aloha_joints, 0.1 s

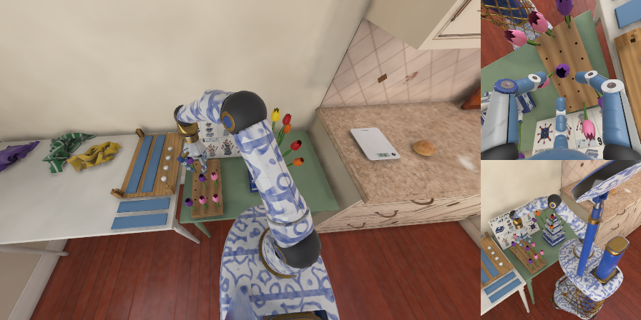R joints -26 42 15 86 -1 69 3, 412 302 241, -30 -4 -95, 76 59 -27, 51, tips 0 -34 146, 29 17 147, -29 17 147. Torso joints 593. Base. Camera 12 146 866, 57 -4 -82, -7 -100 0
[-0.452, 0.730, 0.268, 1.496, -0.021, 1.199, 0.049, 0.36, 0.000, -0.034, 0.146, 0.029, 0.017, 0.147, -0.029, 0.017, 0.147, 0.593, 0.000, 0.000, 0.000]

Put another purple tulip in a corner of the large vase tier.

[-0.451, 0.740, 0.270, 1.514, -0.018, 1.166, 0.046, 0.35, 0.000, -0.033, 0.147, 0.028, 0.016, 0.147, -0.028, 0.016, 0.147, 0.593, 0.000, 0.000, 0.000]
